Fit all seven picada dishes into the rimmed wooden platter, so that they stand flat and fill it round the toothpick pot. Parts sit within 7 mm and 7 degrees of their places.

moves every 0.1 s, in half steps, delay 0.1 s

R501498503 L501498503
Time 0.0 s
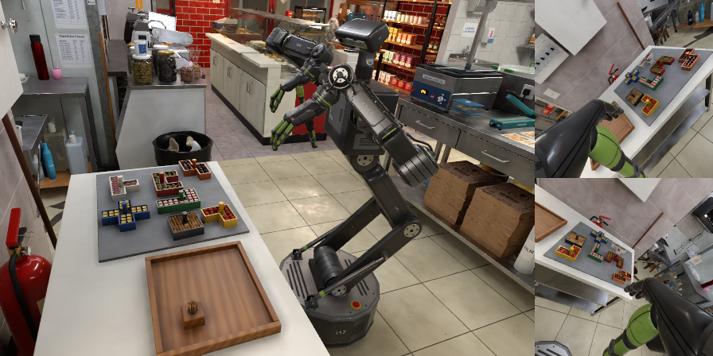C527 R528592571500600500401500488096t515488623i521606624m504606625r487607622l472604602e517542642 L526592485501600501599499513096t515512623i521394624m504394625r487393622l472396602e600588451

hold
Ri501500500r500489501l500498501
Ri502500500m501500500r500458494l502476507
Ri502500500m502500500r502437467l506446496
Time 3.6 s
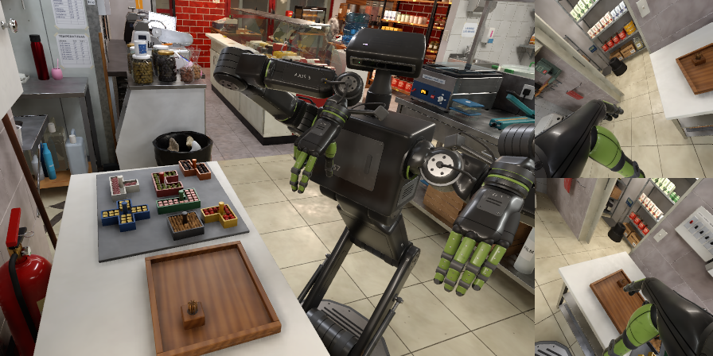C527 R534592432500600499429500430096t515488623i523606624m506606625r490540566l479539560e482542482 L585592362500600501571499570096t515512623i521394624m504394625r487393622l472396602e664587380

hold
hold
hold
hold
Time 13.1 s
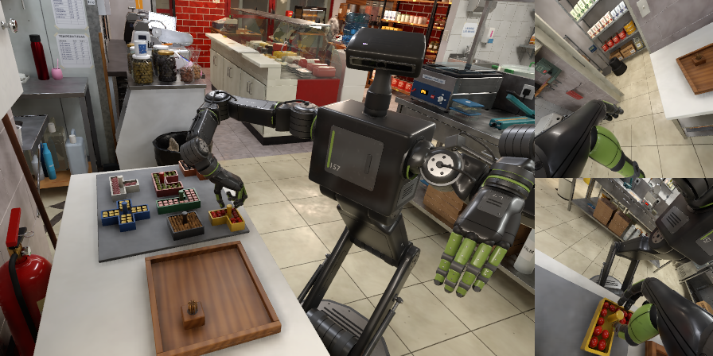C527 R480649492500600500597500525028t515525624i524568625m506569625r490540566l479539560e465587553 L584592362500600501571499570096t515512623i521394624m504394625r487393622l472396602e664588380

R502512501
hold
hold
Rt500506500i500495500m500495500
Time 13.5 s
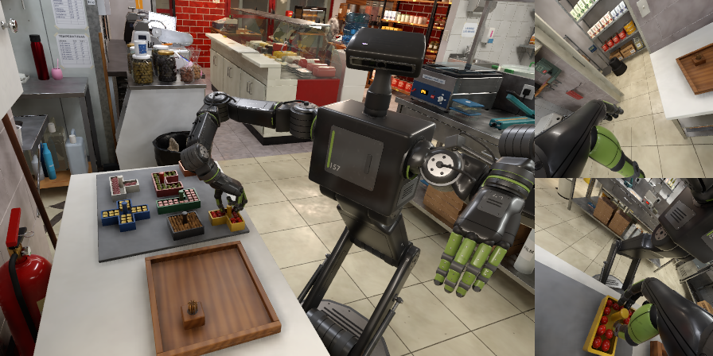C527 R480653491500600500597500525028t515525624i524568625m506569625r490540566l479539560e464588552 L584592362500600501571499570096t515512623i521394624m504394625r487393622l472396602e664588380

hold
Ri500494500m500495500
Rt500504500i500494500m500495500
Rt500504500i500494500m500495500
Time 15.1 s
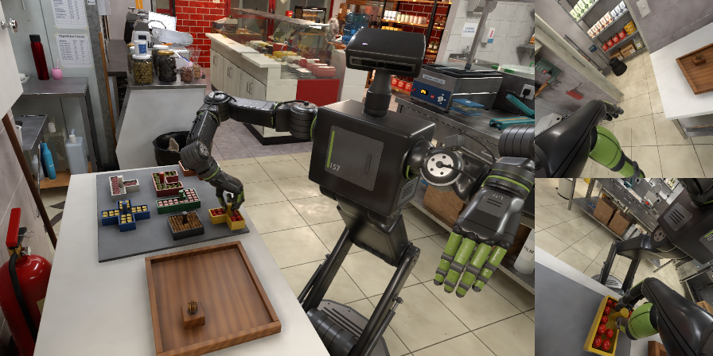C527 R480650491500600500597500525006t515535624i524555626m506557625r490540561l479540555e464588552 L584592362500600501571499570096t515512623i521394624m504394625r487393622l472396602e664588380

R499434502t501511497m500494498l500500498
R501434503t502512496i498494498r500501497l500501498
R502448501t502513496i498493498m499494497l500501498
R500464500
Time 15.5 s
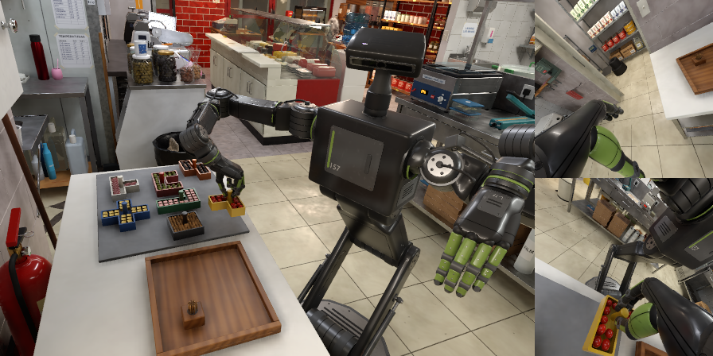C527 R480637492500600500597500525006t515535624i524555626m507557626r490541558l479541552e465585554 L584592362500600501571499570096t515512623i521394624m504394625r487393622l472396602e664588380

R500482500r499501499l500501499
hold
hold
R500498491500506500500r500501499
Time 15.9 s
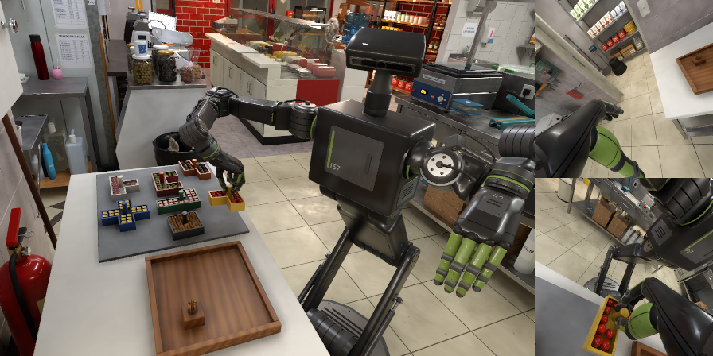C527 R480634491500600500597500525005t515535624i524555626m506556625r490542557l478542551e465584554 L584592362500600501571499570096t515512623i521394624m504394625r487393622l472396602e664588380

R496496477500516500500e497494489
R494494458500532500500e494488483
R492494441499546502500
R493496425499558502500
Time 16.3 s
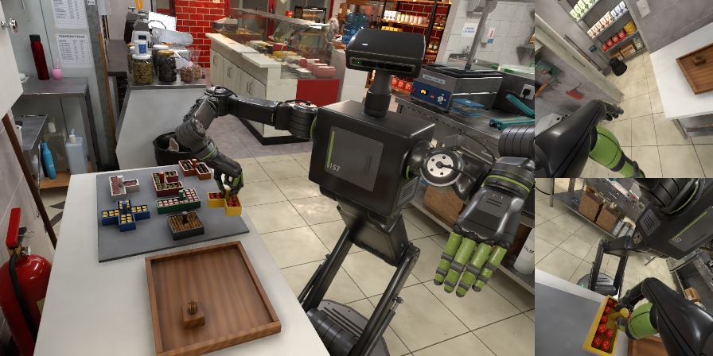C527 R479634485500600500600500509005t515535624i524555626m506556625r490542556l478542551e464583552 L584592362500600501571499570096t515512623i521394624m504394625r487393622l472396602e664588380

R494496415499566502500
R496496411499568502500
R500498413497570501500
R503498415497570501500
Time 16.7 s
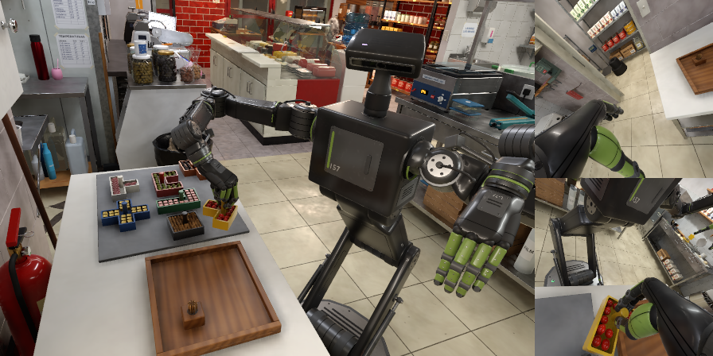C527 R477634467499600501592501462005t515535624i524555626m506556625r490542556l478542551e462583546 L584592362500600501571499570096t515512623i521394624m504394625r487393622l472396602e664588380

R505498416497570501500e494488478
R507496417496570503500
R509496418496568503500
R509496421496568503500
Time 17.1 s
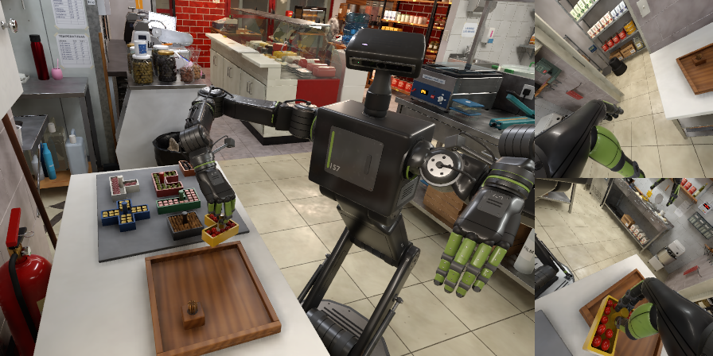C527 R478634448499600500562501421005t515535624i524555626m506556625r490542556l478542551e460581540 L584592362500600501571499570096t515512623i521394624m504394625r487393622l472396602e664588380

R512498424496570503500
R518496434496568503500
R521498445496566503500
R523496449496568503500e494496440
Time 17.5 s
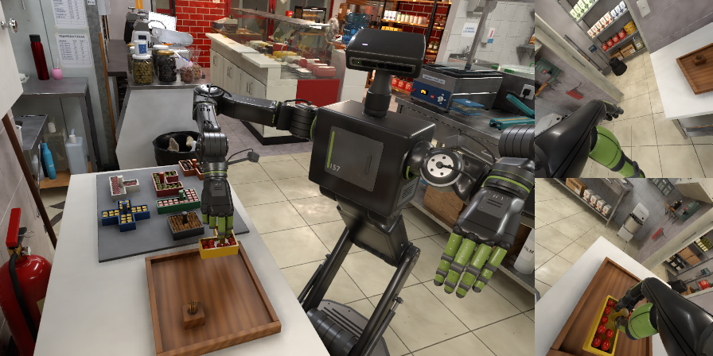C527 R481634433498600500516501401005t515535624i524555626m506556625r490542556l478542551e459577530 L584592362500600501571499570096t515512623i521394624m504394625r487393622l472396602e664588380

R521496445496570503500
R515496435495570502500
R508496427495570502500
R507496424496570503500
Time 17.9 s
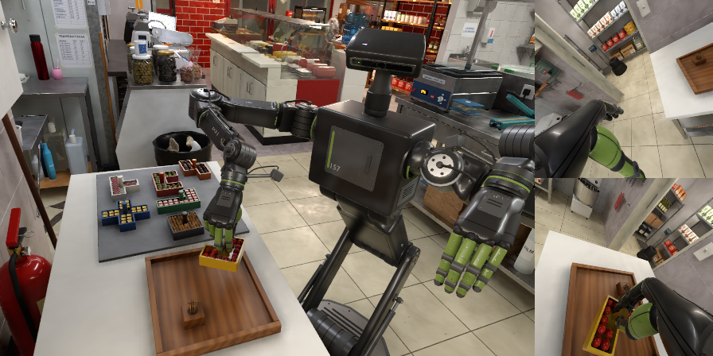C527 R484634420498600499466499406005t515535624i524555626m506556625r490542556l478542551e458576514 L584592362500600501571499570096t515512623i521394624m504394625r487393622l472396602e664588380

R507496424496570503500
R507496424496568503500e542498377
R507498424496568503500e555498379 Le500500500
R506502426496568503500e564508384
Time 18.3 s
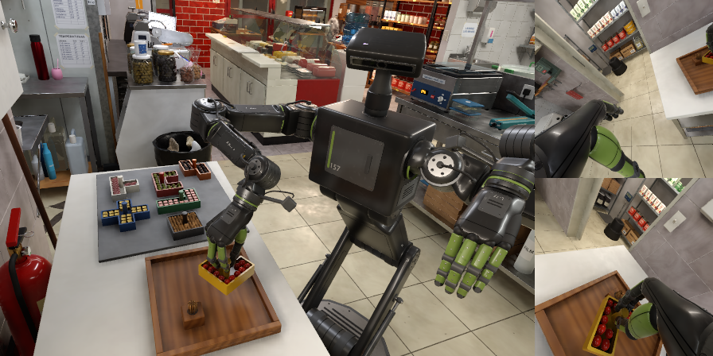C527 R485634403497600499425497434005t515535624i524555626m506556625r490542556l478542551e464576489 L585592362500600501571499570096t515512623i521394624m504394625r487393622l472396602e664588380

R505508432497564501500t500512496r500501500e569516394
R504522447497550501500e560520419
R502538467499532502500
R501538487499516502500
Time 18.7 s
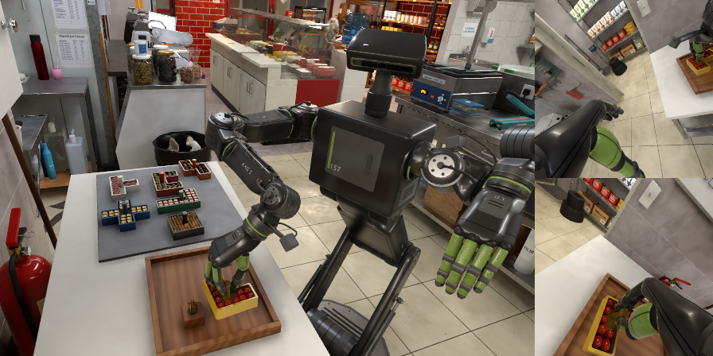C527 R486638389496600499405496470005t514535624i524554626m506556625r490543556l478542551e477579467 L585593362500600501571499570096t515512623i521394624m504394625r487393622l472396602e664588380

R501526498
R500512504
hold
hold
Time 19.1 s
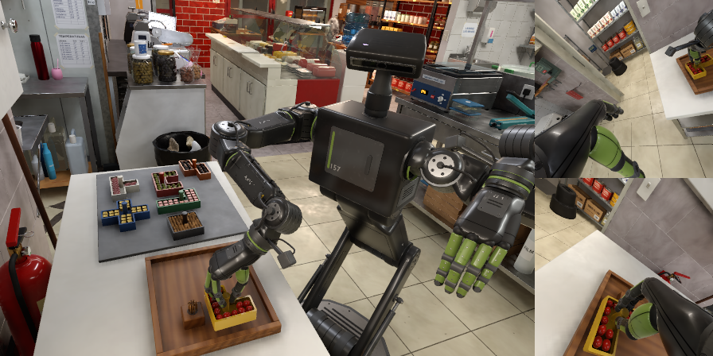C527 R486644388496600499403495475005t514535624i524554626m506556625r490543556l478542551e480583464 L585592362500600501571499570096t515512623i521394624m504394625r487393622l472396602e664588380

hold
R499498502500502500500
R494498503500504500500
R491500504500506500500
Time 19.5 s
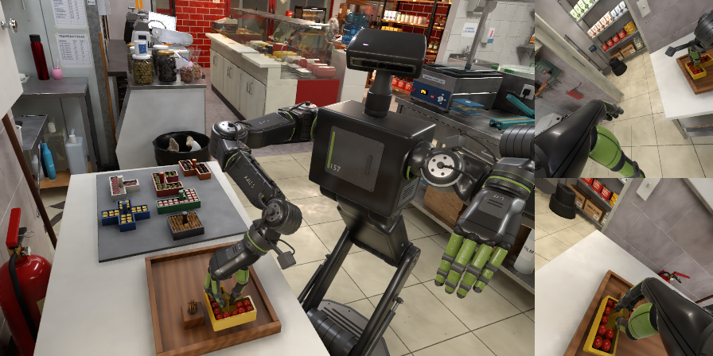C527 R486644388496600499403495475005t514535624i524554626m506556625r490543556l478542551e480584464 L585592362500600501571499570096t515512623i521394624m504394625r487393622l472396602e664588380

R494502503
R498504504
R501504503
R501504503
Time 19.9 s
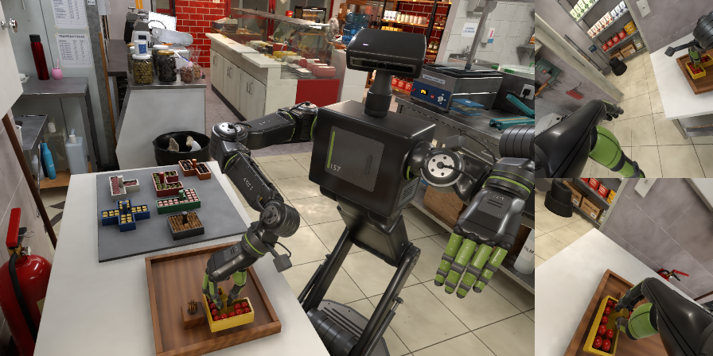C527 R485645388496600499403495478005t514535624i524554626m506556625r490543556l478542551e480584464 L585592362500600501571499570096t515512623i521394624m504394625r487393622l472396602e664588380

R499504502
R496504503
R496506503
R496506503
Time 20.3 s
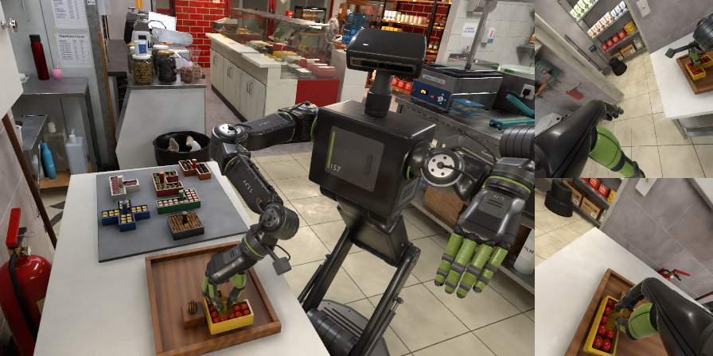C527 R485647388496600499403495478005t514535624i524554626m506556625r490543556l478542551e481585464 L585592362500600501571499570096t515512623i521394624m504394625r487393622l472396602e664588380

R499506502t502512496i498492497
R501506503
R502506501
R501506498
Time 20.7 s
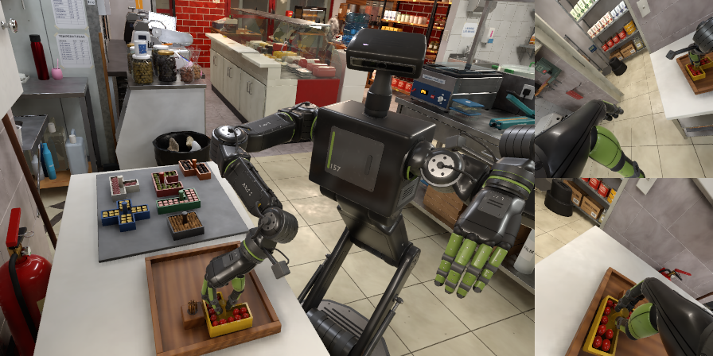C527 R484649388496600499403495478005t515535624i524554626m506556625r490543556l478542551e481587463 L585592362500600501571499570096t515512623i521394624m504394625r487393622l472396602e664588380

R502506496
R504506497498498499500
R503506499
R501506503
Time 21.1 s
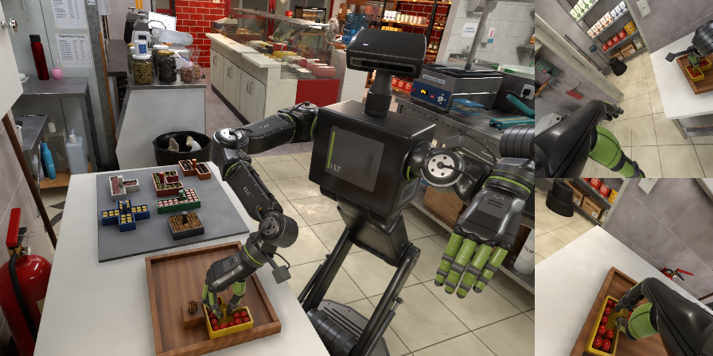C527 R485651387496600498403496477005t515535624i524554626m506556625r490543556l478542551e481588463 L585592362500600501571499570096t515512623i521394624m504394625r487393622l472396602e664588380

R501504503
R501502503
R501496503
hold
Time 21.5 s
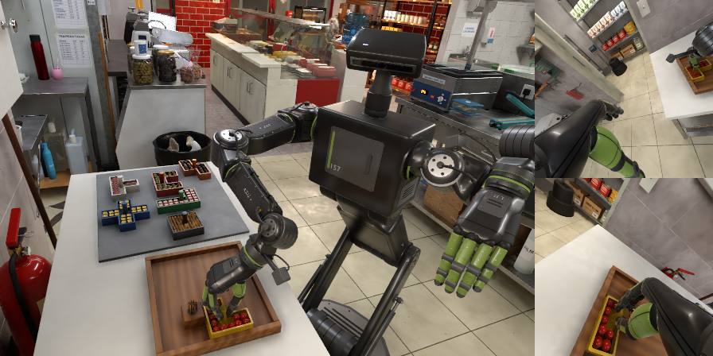C527 R485652387496600498403496477005t514535624i524554626m506556625r490543556l478542551e481589463 L585592362500600501571499570096t515512623i521394624m504394625r487393622l472396602e664588380

hold
hold
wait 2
R499498502t502509498i499495498m500496499
Rt500503499i500499499m500499499
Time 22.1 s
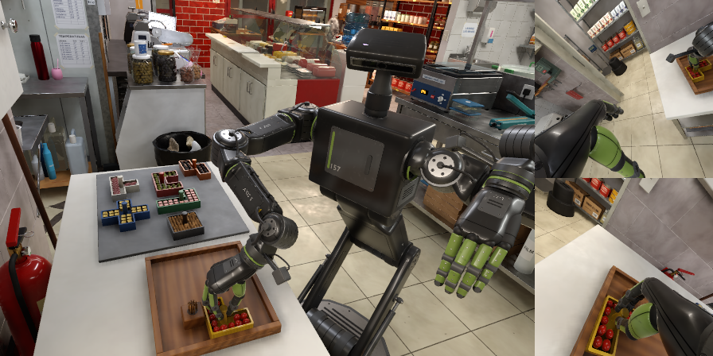C527 R485652387496600498403496477005t514535624i524554626m506556625r490543556l478542551e481589463 L585592362500600501571499570096t515512623i521394624m504394625r487393622l472396602e664588380

Rt500499500i500502500m500501500
Rt500497500i500504500m500504500
Rt500495500i500506500m500505500
Rt501488500i500514500m500513500r500500503l500500503
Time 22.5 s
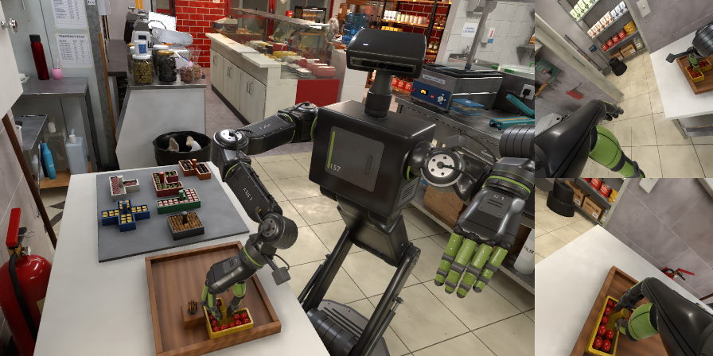C527 R485652387496600498403496477010t514532624i524557625m506559625r490543556l478542551e481589463 L585592362500600501571499570096t515512623i521394624m504394625r487393622l472396602e664588380

Rt501493500i500512500m500509500r500498506l501498505
Ri500507500r500499503l501498506
Rm501501500r500498505
Rr500499504l500500502
